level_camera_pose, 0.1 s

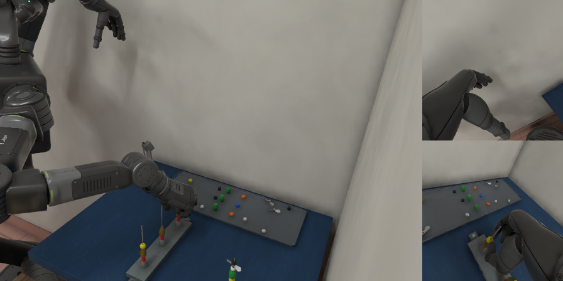R -52 615 764, -6 95 29, 99 2 15, 1, tips 17 34 106, 19 56 108, 7 44 67, -10 42 60, -21 40 55. L -302 224 1084, -5 99 9, -44 6 -90, 96, tips 15 12 123, 21 -106 124, 4 -106 125, -13 -107 122, -28 -104 102. Base. Camera 693, 3 45 89, 100 -6 0
R487654441494595529599502515001t500500500i500500500m500500500r500500500l500500500 L425556521495599509456506410096t500500500i500500500m500500500r500500500l500500500 B500500500

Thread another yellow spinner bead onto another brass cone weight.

R487653441494595529599502515000
